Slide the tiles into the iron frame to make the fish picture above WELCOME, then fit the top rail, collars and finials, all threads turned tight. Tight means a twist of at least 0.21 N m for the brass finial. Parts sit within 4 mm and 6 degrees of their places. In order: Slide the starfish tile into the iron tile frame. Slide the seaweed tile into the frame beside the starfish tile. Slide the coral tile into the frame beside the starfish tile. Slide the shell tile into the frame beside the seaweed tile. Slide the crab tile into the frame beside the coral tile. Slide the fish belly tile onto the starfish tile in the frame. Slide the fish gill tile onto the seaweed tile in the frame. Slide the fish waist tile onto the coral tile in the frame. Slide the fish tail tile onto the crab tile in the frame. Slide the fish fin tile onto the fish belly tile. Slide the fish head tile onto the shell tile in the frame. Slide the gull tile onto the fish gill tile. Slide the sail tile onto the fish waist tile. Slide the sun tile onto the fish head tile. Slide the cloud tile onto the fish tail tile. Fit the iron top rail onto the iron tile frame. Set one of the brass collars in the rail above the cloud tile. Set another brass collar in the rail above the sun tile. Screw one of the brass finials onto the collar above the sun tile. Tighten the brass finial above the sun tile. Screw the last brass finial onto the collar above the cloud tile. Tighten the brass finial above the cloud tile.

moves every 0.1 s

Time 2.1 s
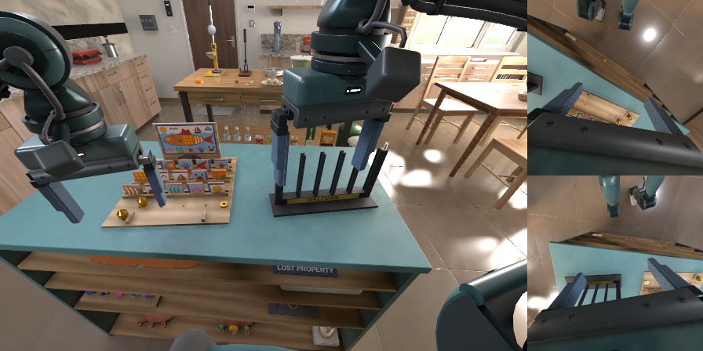C538 R519545305501600500404501471110e593502300 L443563304500600500404500472110e384520259 E483538

hold
R500497500 L500498500
R500491500e500491500 L500491500e500491500
R500483500e500482500 L500483500e500482500
R500477500e500477500 L500476500e500477500
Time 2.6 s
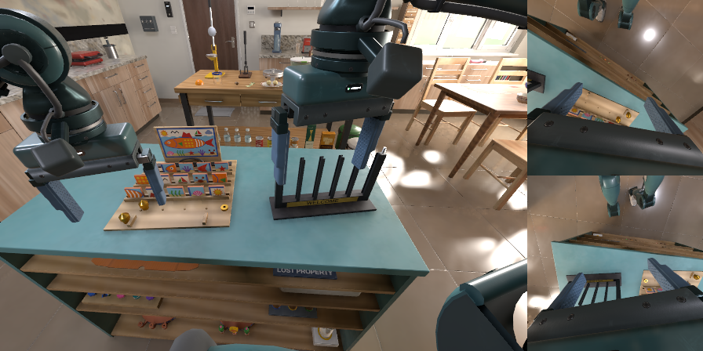C538 R519544305501600500404501471110e593503300 L443563304500600500404500472110e384521259 E483538

R500473500e499477500 L500473500e501476500
R500474500e499478500 L500474500e501477500
R500478500e500479500 L500478500e500479500
R500481500e500479500 L500481500e500480500
R500480500e500479500 L500480500e500480500
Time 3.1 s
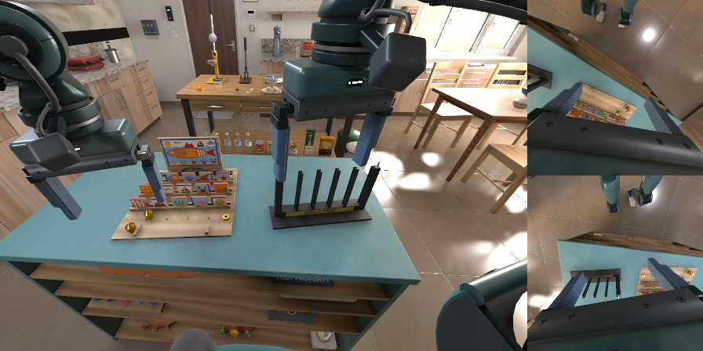C538 R519543305501600500404500471110e592502300 L443561304500600500404500472110e384519259 E483538

R500482500e501480500 L500482500e499481500
R500488500e501484501 L500488500e499484500
Re501492501
hold
hold
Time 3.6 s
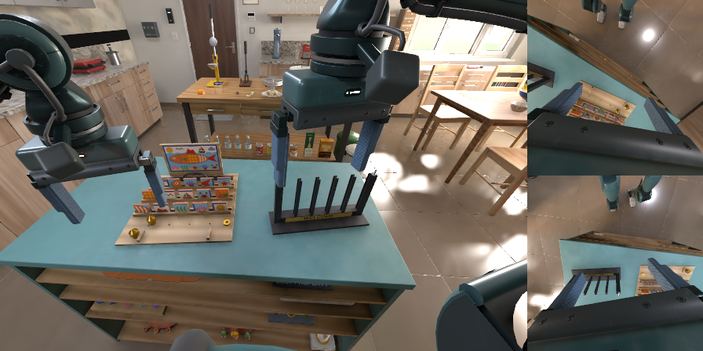C538 R519545305501600500404501471110e593502301 L443563304500600499404500472110e384520259 E483538

hold
hold
B500500498
R500500500 L500500500 B502499491
B504498480
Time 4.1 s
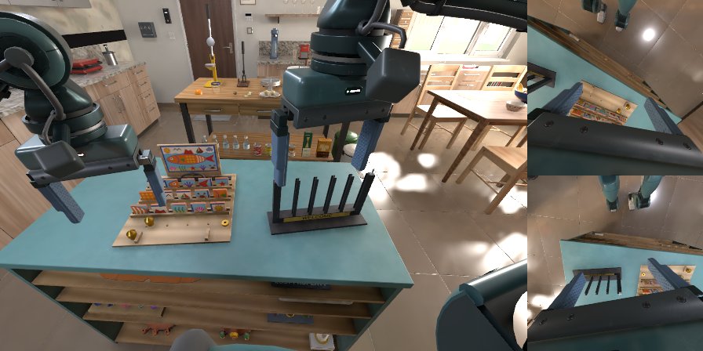C538 R519545305501600500404501471110e592502301 L443563304500600500404500472110e384520258 E483538

B506497468
B508496457
B511495447
B512494439
B513493432
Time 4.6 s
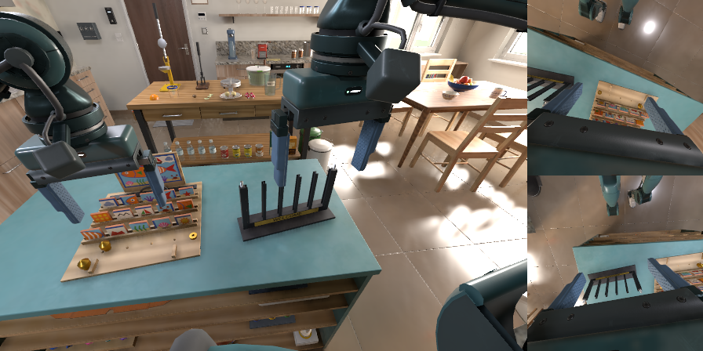C538 R519545305501600500404501471110e591502302 L443563304500600500404500472110e383520255 E483538

B514492427
B515492423
B515492420
B515492421
B515492423
